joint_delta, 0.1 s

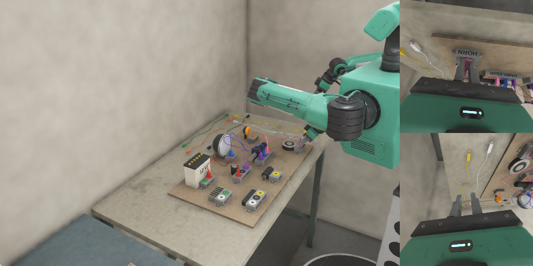R joints 91 79 -100 126 -107 55 -156, 524 -336 1041, 45 24 -86, -47 88 0, 22. L joints 87 -10 -119 108 51 -88 136, 427 -113 904, 57 8 -82, -14 99 0, 11. Torso joints 712. Base. Camera -354 1196 1740, 68 -58 -46, -67 -74 -6

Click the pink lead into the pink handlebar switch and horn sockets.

R500500500500500499500500 L501499500501500498501515 B500500500
